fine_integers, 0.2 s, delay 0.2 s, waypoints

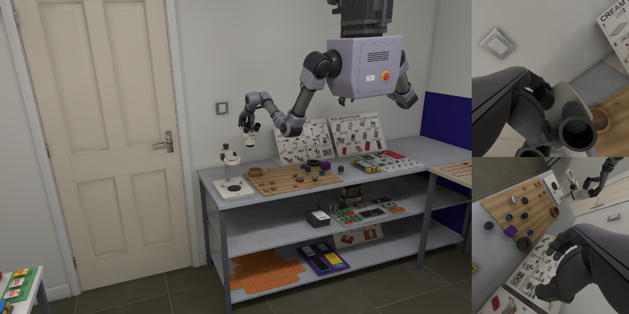R 459 -350 1212, 34 -24 -91, 10 97 -22, 53, tips 15 13 124, 24 81 125, 5 81 125, -11 40 66, -27 38 59. L 582 293 1113, 0 0 -100, -99 13 0, 72, tips 15 -7 125, 25 -95 127, 5 -94 125, -15 -93 121, -37 -90 109. Base. Camera -1225 1216 1639, 86 -39 -33, -43 -90 -5
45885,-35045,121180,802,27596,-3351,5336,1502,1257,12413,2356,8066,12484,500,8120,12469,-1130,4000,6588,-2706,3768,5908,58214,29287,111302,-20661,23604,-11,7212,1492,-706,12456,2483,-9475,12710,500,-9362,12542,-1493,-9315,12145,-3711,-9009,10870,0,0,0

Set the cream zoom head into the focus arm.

45953,-35056,121212,803,27595,-3371,5441,1496,1223,12412,2363,8079,12486,500,8182,12471,-1153,4005,6491,-2715,3780,5917,54510,35474,114302,-20705,23705,-52,5717,1712,-5097,11361,2485,-8095,12898,500,-7720,12375,-1490,-8592,12171,-3767,-9166,10865,-7,-59,0
